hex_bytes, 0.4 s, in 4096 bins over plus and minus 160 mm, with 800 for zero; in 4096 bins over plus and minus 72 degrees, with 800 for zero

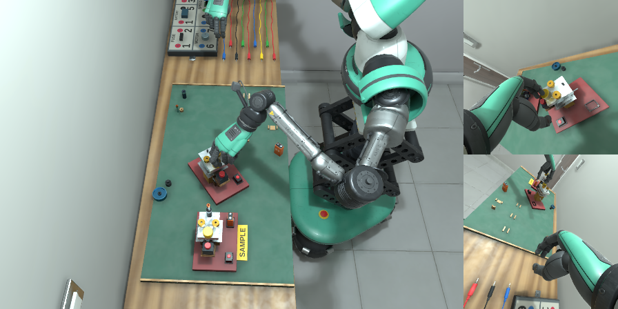R -38 963 1198, 0 100 0, -25 0 -97, 19, tips 15 30 124, 24 64 125, 6 64 125, -10 40 66, -22 39 59. L -18 996 680, 1 100 0, 84 -1 54, 48, tips 15 -15 125, 24 -78 126, 6 -78 125, -10 -40 66, -21 -39 59. Base. Camera 1157, 0 82 57, 100 0 0

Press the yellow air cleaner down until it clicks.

800800800800800800CD980080080080080080080080080080080080080080080080B80476E82D8187FE7D48008008008007F2807800800800800800800800800800800800800
